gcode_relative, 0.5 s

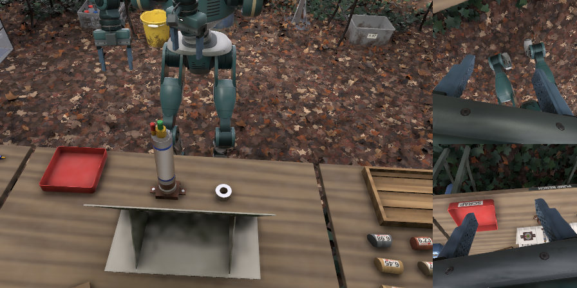R 401 -245 1005, 35 7 -94, -18 98 0, 78. L 455 3 1116, 0 1 -100, -50 -87 0, 78. Base. Camera 1328 113 1633, -69 0 -73, -5 100 4

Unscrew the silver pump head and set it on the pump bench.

M100 (base) 121.0 -20.1 0.1
